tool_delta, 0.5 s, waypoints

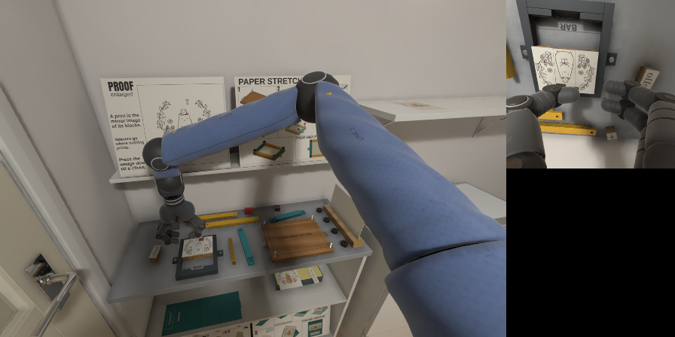R -253 576 535, -1 100 7, -98 1 -21, 32, tips 0 -27 158, 15 27 160, -15 27 160. Base. Head -16 28. Camera 640, 0 47 88, 100 0 0

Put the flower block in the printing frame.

R360563497495433489499t500499500i500499500m500499500 B500500500
